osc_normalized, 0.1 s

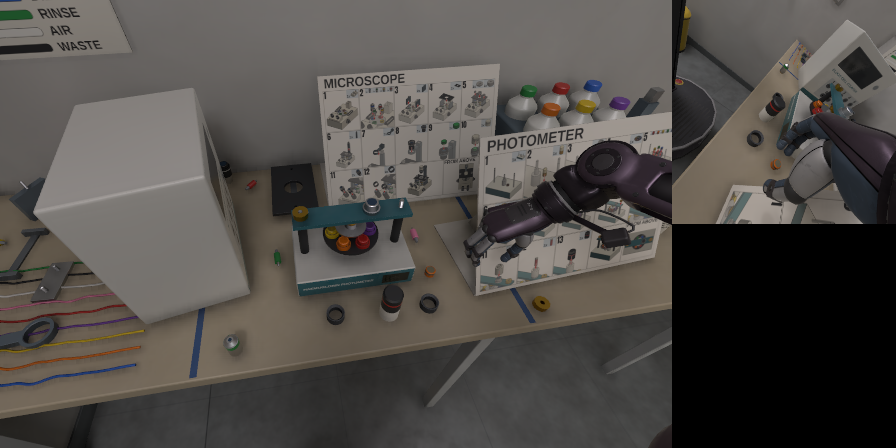R 387 -341 123, 1 0 -100, 19 98 0, 37, tips 12 15 104, 20 64 105, 6 64 105, -8 34 55, -18 33 50. Base. Head -12 48. Camera 127 -20 564, 66 -14 -74, -21 -98 0

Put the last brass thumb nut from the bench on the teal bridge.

[-0.052, -0.124, -0.054, 0.001, -0.004, 0.093, 0.07, 0.000, 0.000, 0.000, 0.000, 0.000, 0.000, 0.000, 0.000, 0.000, 0.000, 0.000, 0.000, 0.000, 0.000, 0.000, 0.000, 0.000, 0.000, 0.000, 0.000]
